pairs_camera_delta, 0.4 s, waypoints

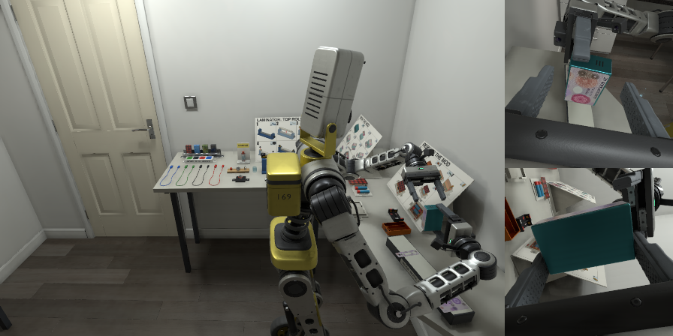R 624 171 988, 0 -44 90, -14 -89 -44, 90. L 607 101 1014, -3 78 -62, -99 8 14, 76. Base. Camera 868, -4 -89 -45

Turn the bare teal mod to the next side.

R: position x=+0 y=-1 z=+0 rotation rx=+0.2 ry=-0.1 rz=+0.2 grip=-10 | L: position x=-2 y=+8 z=-7 | base forward=+0 left=+0 turn_left=+0.0
